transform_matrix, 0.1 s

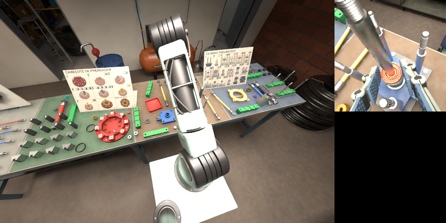R 424 -211 115, -47 -47 -74, -70 71 0, 39. Base. Camera -10 116 701, 56 -15 -82, -26 -97 0
matrix: -0.531 -0.703 -0.474 0.424 -0.521 0.711 -0.472 -0.211 0.669 -0.004 -0.744 0.115; gripper: 0.039
base: 0.000 0.000 0.000

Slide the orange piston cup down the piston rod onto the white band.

matrix: -0.531 -0.704 -0.472 0.424 -0.521 0.710 -0.473 -0.211 0.668 -0.005 -0.744 0.107; gripper: 0.030
